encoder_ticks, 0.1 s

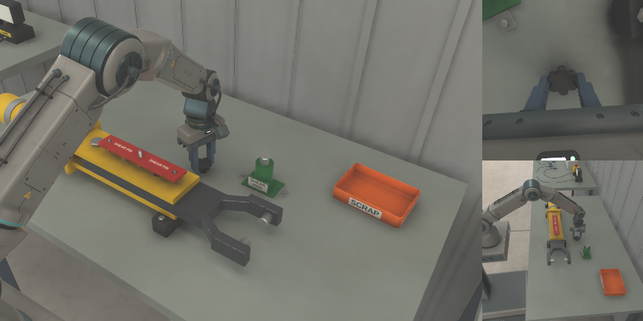R joints 5 52 11 78 -11 50 -64, 676 11 29, 1 0 -100, -95 31 -1, 39. Torso joints 492. Base. Camera -62 -509 764, 68 38 -63, 51 -86 3
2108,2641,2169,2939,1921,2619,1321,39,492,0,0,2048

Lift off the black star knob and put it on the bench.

2108,2641,2169,2938,1921,2619,1321,61,491,0,0,2048
